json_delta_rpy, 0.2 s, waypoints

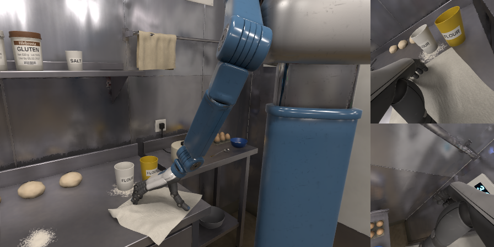R 781 107 1456, 0 0 -100, 100 0 0, 136, tips 21 -15 175, 30 148 177, 6 149 178, -18 150 173, -40 147 146. L -128 533 880, 1 1 -100, -20 -98 -2, 136, tips 20 44 155, 30 -173 159, 6 -176 158, -18 -170 159, -40 -166 132. Camera -953 330 1446, 96 13 -24, 13 -99 1

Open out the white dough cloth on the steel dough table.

{"right": {"position": {"x": 0.9, "y": -0.1, "z": -0.5}, "rotation": {"roll": 0.1, "pitch": 0.0, "yaw": 0.0}}, "left": {"position": {"x": -6.2, "y": 0.1, "z": -2.8}, "rotation": {"roll": -0.1, "pitch": 0.6, "yaw": 7.9}, "thumb": {"thumb_x": 1.9, "thumb_y": -1.3, "thumb_z": 0.5}, "index": {"index_x": -0.4, "index_y": 0.2, "index_z": 0.2}, "middle": {"middle_x": -0.4, "middle_y": 1.9, "middle_z": 0.8}, "ring": {"ring_x": -0.2, "ring_y": -0.3, "ring_z": 0.4}}}
